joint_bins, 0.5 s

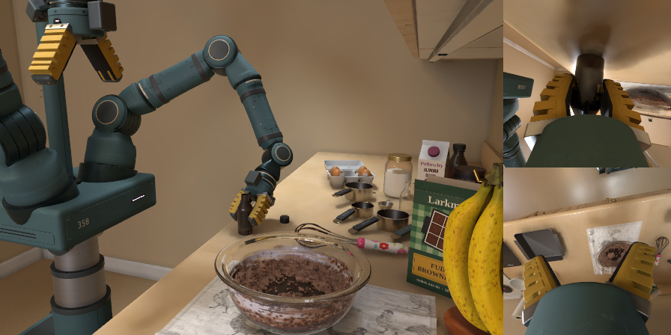R joints 15 3 5 94 -20 80 -7, 446 -369 391, 0 0 -100, 0 100 0, 87. L joints 9 50 -1 102 35 51 40, 510 86 46, -19 -73 -65, 97 -26 0, 37. Torso joints 187. Camera 894 -854 408, -35 91 -22, 93 36 0

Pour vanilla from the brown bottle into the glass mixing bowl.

128 128 128 128 128 128 120 254 125 123 127 129 128 129 132 78 128
